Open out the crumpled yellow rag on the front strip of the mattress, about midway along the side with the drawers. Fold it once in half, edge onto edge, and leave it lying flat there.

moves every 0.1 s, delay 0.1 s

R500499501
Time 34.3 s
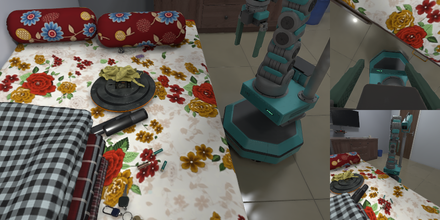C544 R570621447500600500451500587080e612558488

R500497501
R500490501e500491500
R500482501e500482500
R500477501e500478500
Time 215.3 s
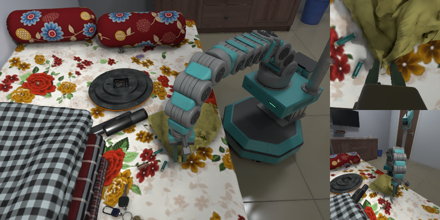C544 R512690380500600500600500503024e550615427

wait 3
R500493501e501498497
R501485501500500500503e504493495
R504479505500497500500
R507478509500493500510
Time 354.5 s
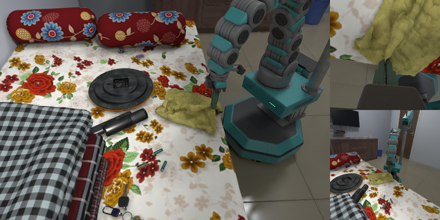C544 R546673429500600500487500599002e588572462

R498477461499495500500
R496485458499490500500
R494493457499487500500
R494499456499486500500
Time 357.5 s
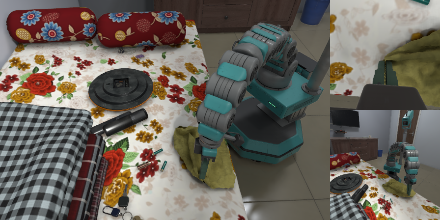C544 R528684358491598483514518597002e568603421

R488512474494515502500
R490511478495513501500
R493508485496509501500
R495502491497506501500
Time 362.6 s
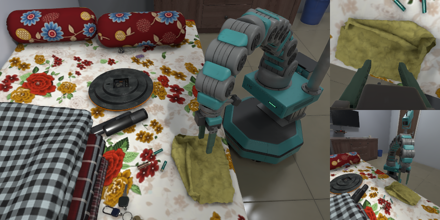C544 R531667379499600496469503595054e569590430

R501502513503483500497
R502502513502483500500
R502502513501483500500
R501502513500483500500
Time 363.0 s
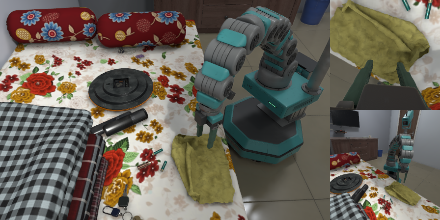C544 R532668384500600500445500584047e569590432

R501502512500483500494
R502503512500483500500
R503504512500482500500
R502502512500482500500
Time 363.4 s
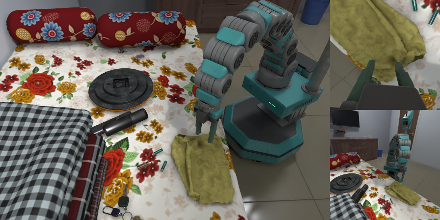C544 R532670389500600500426500567041e571587435

R502502512500483500495
R502503512500483500500
R502503512500483500497
R501504512500483500500
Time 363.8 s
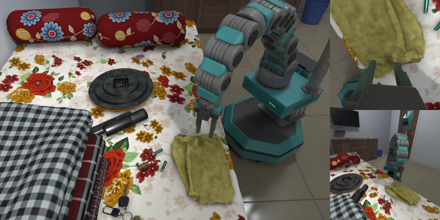C544 R533672394500600500410500544036e573585438

R501505512500483500497
R502504512500482500500
R502502512500483500500
R502502511500484501500
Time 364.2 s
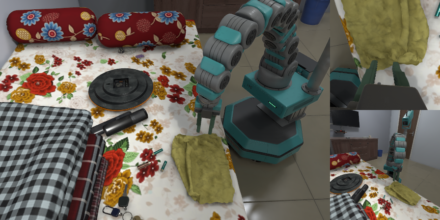C544 R534674399500600500402500519030e574583441

R501503510500486501497
R501502507500490500500
R501501505500494500500
R500500503500497500500
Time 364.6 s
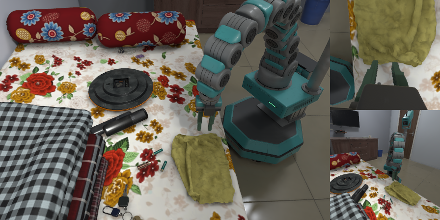C544 R534675403500600500400500498027e575582443

hold
hold
hold
R496500500
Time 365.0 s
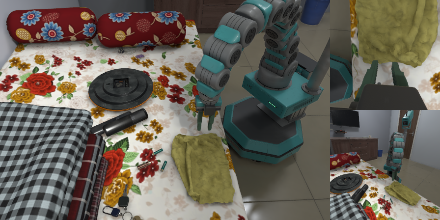C544 R534676404500600500400500496027e575582444

R489502499500500500506
R478505498
R470507497500500500510
R471512498
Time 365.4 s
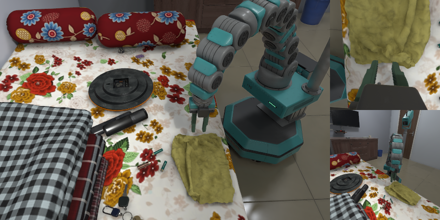C544 R527677403500600500400500496032e570585443

R478517498
R487518499
R492519500
R496517500
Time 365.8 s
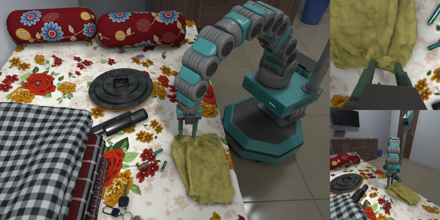C544 R519685402500600500400500496037e561592441

R499513501
R501506501
hold
hold
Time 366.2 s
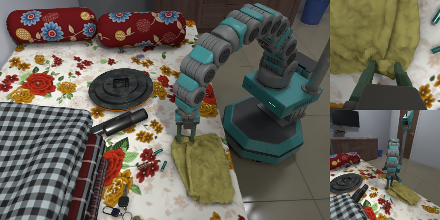C544 R518690402500600500400500496037e560595440

R500499501500501500490
R500499501500501500490
R500499501500500500490
hold
R500499501500500500494
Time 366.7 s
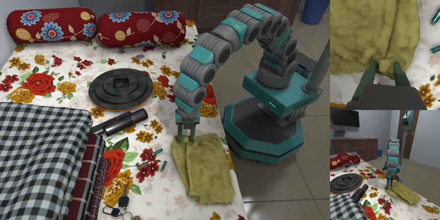C544 R518690402500600500400500496028e560595440

hold
hold
hold
hold
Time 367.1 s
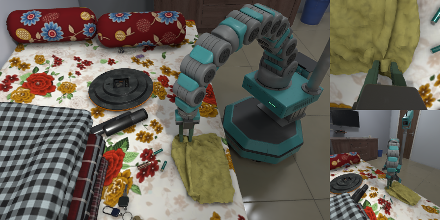C544 R518690402500600500400500496022e560595440

hold
R501498500500500500490
hold
hold
hold
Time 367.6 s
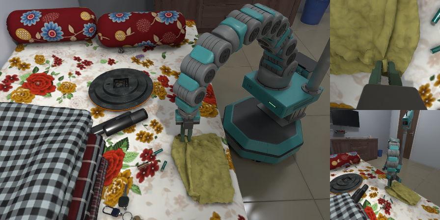C544 R518690402500600501400500496012e560595439

R500499501500500500494
R500499501500500500494
hold
hold
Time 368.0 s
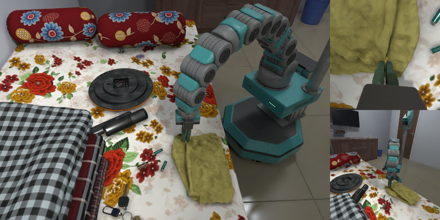C544 R518690402500600501400500496003e560595439

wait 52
R496497502
R492494503
R486492505499500500500
R482491506
R481494505
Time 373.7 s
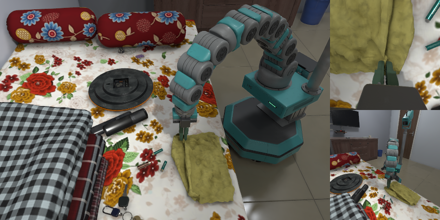C544 R515688403500600500400500496003e557596441

R482499505
R483504505
R484507505
R486506503
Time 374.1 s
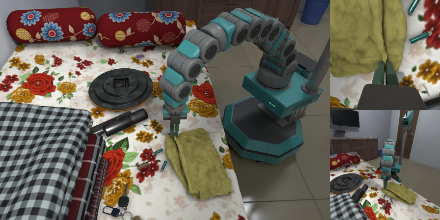C544 R507688405501600500400501496003e551599442

R489504502499500501500
hold
R499500502
hold
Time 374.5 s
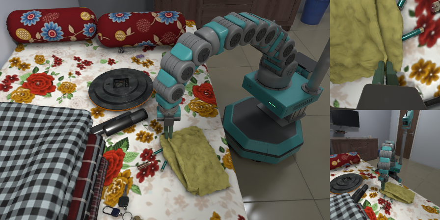C544 R502690406500600500400500496003e548602443

hold
R505498503500501500500
R512498506500504500500
R520498510500507500500
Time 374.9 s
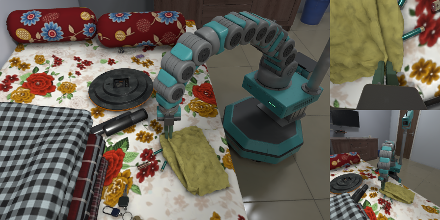C544 R503690406500600500400500497003e548601443

R525498515500509500500
R525498519500509500500
R523496523501510499500
R518495527501509499500
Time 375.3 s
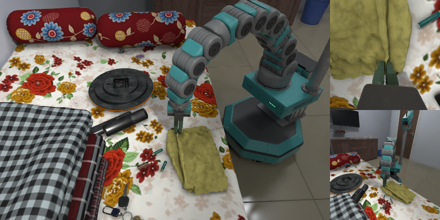C544 R513690412499600499400499509003e557593447

R514494532500508500500
R510495535500507500500
R505494535500507500500
R503498537501505499500
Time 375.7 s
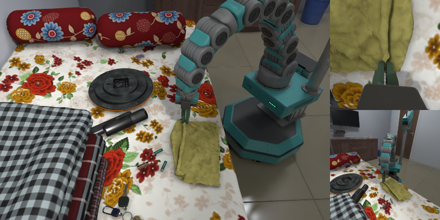C544 R519688425499600499402499522003e563586456

R499499536
R497501536
R496502536
R495503536
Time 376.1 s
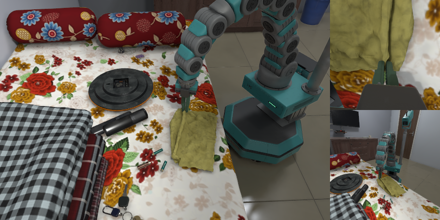C544 R519688441500600500403500526003e563583467

R496504534
R497503526
R498500517
R498499508
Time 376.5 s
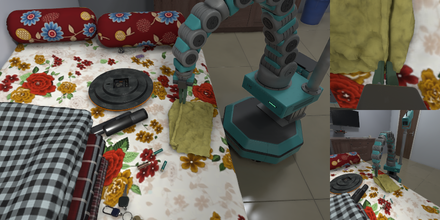C544 R517690455500600500403500526003e561582476

R499499502
hold
hold
hold
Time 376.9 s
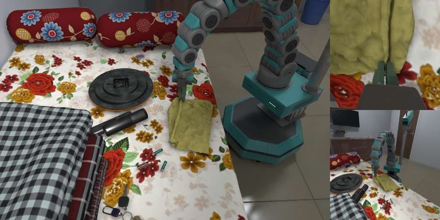C544 R517690457500600500403500526003e561582477

hold
hold
hold
R500499501500500500523
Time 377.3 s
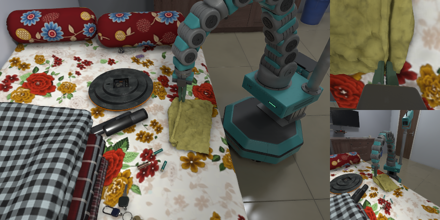C544 R517690457500600500403500526003e561582477

hold
hold
hold
hold
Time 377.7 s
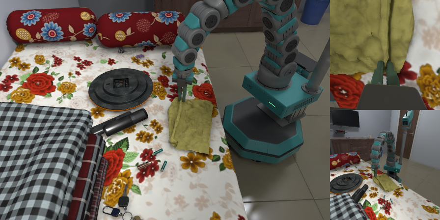C544 R517690457500600500403500526010e560582477

hold
hold
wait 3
R501494500
R501488500
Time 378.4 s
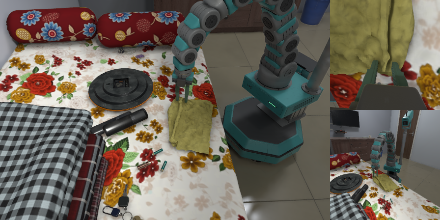C544 R517690457500600500403500526026e560582477

R501479501
R504474501500500500486
R515480498500501500500
R525491495500501500483
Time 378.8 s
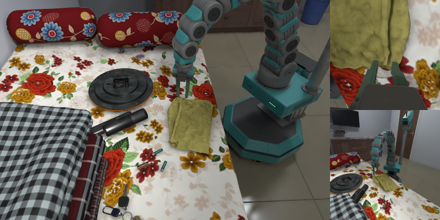C544 R518681457500600500403500526026e564577479

R522498495
R513498497
R506499499
Re502500498
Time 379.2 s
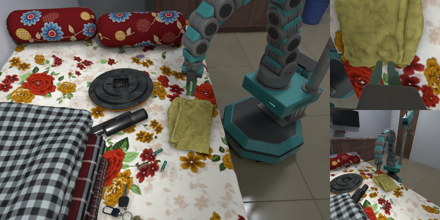C544 R526679454499600500404499527009e571574478

R501500501
hold
hold
hold
R500503501500500501500
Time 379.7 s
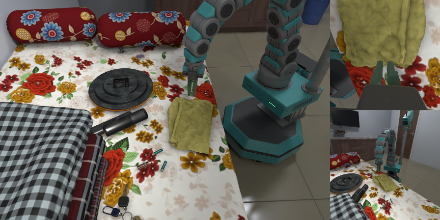C544 R527679454500600500404500527008e572574477

R500507500500499503500
R501512500501498504500
R500516500501497506500
R499518498501497507500
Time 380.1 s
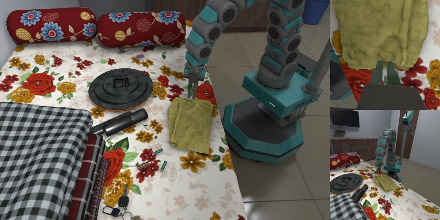C544 R527684454495600501403495525008e573576476

R500517499501497507500
R500514500501498505500
R500509500500499504500
R500504500
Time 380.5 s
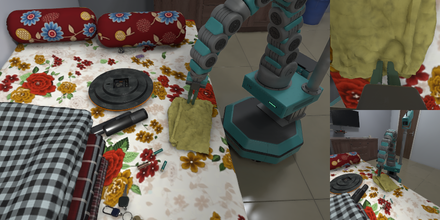C544 R526691453486599503403486521008e576579471

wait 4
R501500501
R500501501
hold
R499501501500500499512
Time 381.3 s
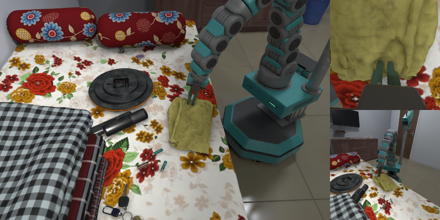C544 R526692453485599502403485521009e576579471

R496501501500499496500
R494501502500499494524
R493501502499500495500
R493501502499500497529
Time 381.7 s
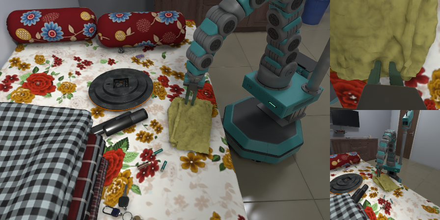C544 R524692454491600502402491520020e572580472

R494500503500500498500
R494500503500500498523
R494500502
R493500502499500499517
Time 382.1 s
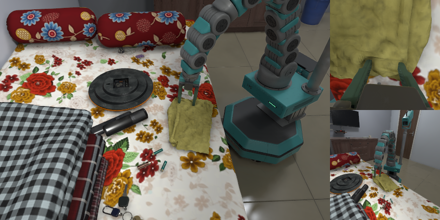C544 R522692454495600502402495520055e567581474

R493500502
R493500502500500500515
R493500502500500500500
R495500502
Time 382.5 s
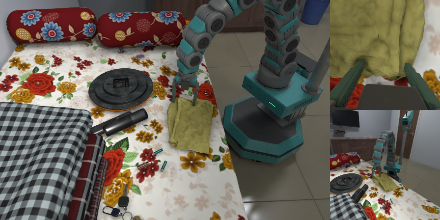C544 R519692455496600501402496520080e564582475

hold
hold
R500500501
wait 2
R496498502
R491494503500501500500
